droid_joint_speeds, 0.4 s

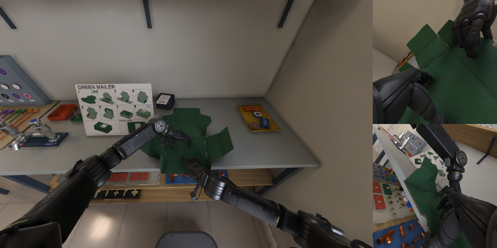R joints 16 35 -62 120 -10 -46 47, 412 -3 7, 34 23 -91, 75 52 41, 33, tips 13 7 92, 13 70 93, 5 36 63, -8 34 55, -18 33 50. L joints 49 23 -59 74 78 -61 -47, 543 28 12, 2 -3 -100, -17 98 -4, 81, tips 13 12 102, 18 -89 104, 3 -90 105, -10 -90 102, -23 -87 86. Torso joints 781. Base. Head 0 45. Camera 131 -1 594, 71 0 -70, 0 -100 0

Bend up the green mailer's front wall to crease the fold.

[0.52, -0.10, -0.02, 0.06, 0.81, -0.66, -0.26, 0.59, 0.000, 0.000, 0.000, 0.000, 0.000, 0.000, 0.000, 0.000, 0.000, 0.000, 0.000, 0.000, 0.000, 0.000, 0.000, 0.00, 0.00, 0.00, -0.01, 0.00, 0.00, -0.01, 0.08, 0.000, 0.000, 0.000, 0.000, 0.000, 0.000, 0.000, 0.000, 0.000, 0.000, 0.000, 0.000, 0.000, 0.000, 0.000, 0.002, 0.000, 0.000, 0.000, 0.00, 0.00]
